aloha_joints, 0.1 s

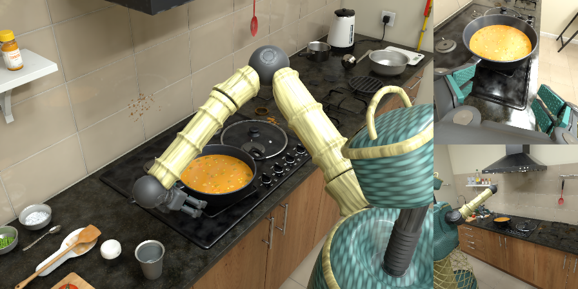R joints 127 36 45 118 -83 -104 -4, 620 -306 162, -11 -71 -69, -95 28 -13, 112. Torso joints 630. Base. Camera 162 608 1098, 29 -76 -58, -94 -35 -1
[2.214, 0.635, 0.787, 2.054, -1.451, -1.823, -0.072, 1.00, 0.630, 0.000, 0.000, 0.000]

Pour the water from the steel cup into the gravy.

[2.170, 0.480, 0.822, 2.046, -1.450, -1.845, -0.083, 1.00, 0.629, 0.000, 0.000, 0.000]
